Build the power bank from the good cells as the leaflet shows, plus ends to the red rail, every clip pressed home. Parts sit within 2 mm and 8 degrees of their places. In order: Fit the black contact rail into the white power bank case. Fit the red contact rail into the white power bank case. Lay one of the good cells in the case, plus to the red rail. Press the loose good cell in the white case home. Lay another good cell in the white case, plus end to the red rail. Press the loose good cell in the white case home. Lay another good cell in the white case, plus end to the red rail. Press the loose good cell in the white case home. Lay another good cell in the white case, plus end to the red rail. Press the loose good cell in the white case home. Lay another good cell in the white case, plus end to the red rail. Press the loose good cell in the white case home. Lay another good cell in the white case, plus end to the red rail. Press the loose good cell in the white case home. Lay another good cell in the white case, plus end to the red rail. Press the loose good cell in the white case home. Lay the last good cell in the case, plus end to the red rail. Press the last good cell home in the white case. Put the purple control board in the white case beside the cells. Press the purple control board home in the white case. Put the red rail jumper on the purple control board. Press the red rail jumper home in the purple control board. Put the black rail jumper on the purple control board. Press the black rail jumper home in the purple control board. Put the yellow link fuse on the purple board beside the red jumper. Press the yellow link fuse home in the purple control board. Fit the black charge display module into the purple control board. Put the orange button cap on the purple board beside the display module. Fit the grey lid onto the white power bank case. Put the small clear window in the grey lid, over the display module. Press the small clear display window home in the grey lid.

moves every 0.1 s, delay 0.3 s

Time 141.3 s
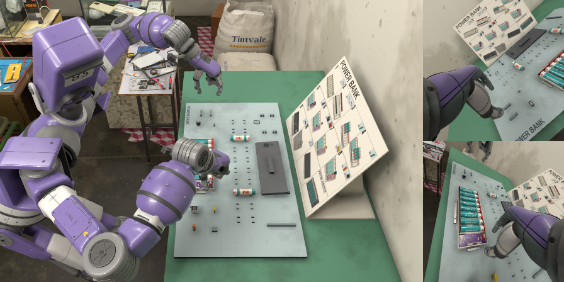C543 R500714440500600499559501581024t515519624i516574626m506543574r490540566e448685360 L497700529500600500402500518032t515486624i515420625m506457574r490460566e423672586

R496500500501503500500
R491501499501505500500
R487503498500507500500
R486505498500508500500
R490507499500506500500
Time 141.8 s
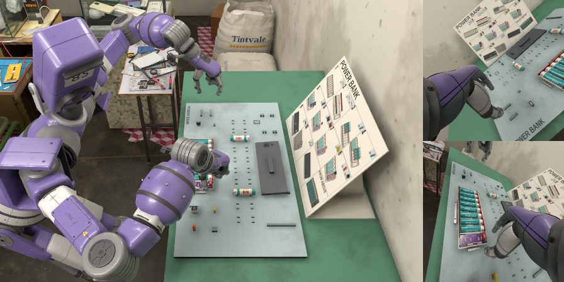C543 R499713440500600500560500580024t515519624i516574626m506543574r490540566e447685359 L497700529500600500402500518032t515486624i515420625m506457574r490460566e423672586

R495507500
R499504500
R500502500
hold
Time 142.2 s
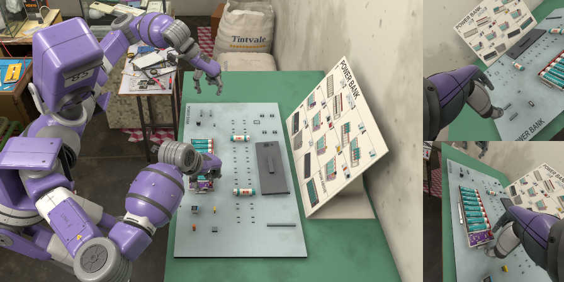C543 R494715439500600500568500574024t515519624i516574626m506543574r490540566e444686357 L497700528500600500402500518032t515486624i515420625m506457574r490460566e423672586

hold
hold
R500500499
R499501498
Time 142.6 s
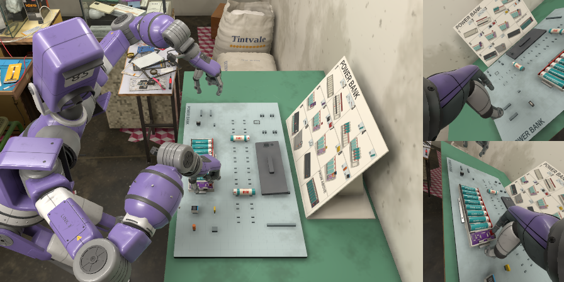C543 R494717439500600500568500573024t515519624i516574626m506543574r490540566e444686356 L497700528500600500402500518032t515486624i515420625m506457574r490460566e423672586

R499502499
R500503499
R500504500
R500505500i499501500
R500506499
